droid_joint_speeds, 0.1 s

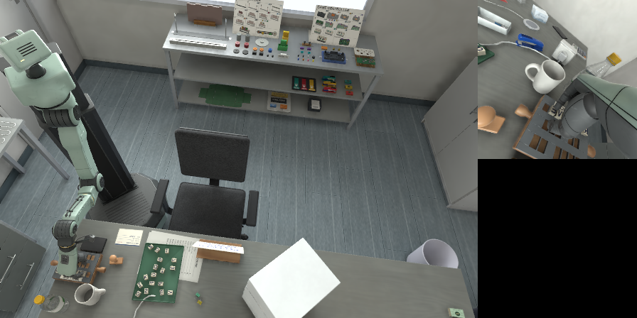R joints 28 12 112 -8 -94 13, 542 -260 76, -7 6 -100, 72 -69 -9, 14, tips 20 33 149, 21 79 150, 8 53 85, -13 48 78. Torso joints 578. Base. Camera 1165 103 1500, -43 35 -84, 57 82 5

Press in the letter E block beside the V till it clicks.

[0.00, 0.01, -0.08, -0.01, -0.01, -0.01, 0.88, 0.000, 0.000, 0.000, 0.000, 0.000, 0.000, 0.008, -0.011, 0.017, 0.000, -0.002, 0.016, 0.000, 0.000, 0.000, 0.00]
